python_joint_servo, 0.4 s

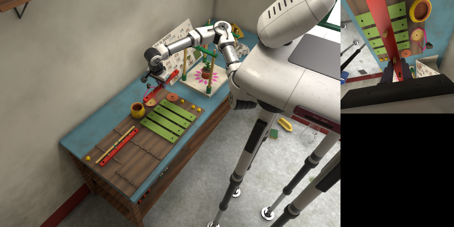R joints 49 104 -88 116 -82 98 -23, 667 18 277, 0 -25 -97, 100 -1 0, 21. Torso joints 685. Base. Camera 53 775 1189, 38 -52 -76, -81 -59 -1
arm.servo_j([0.864, 1.824, -1.543, 2.032, -1.430, 1.718, -0.403])
arm.gripper.move(0.021)
torso.move(0.685)
base.move(0.000, 0.000, 0.000)

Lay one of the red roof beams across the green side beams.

arm.servo_j([1.116, 1.885, -1.409, 2.010, -1.373, 1.786, -0.657])
arm.gripper.move(0.000)
